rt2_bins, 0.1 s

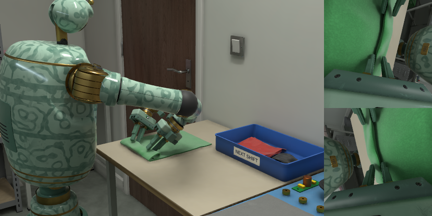R 401 -54 829, -62 34 -71, 75 1 -66, 20. L 401 79 827, -61 -33 -72, -77 1 64, 20. Base. Camera -459 -1491 1491, 51 81 -28, 84 -54 -2

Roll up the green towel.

0 128 128 128 128 128 128 209 128 128 128 128 128 128 209 128 128 128
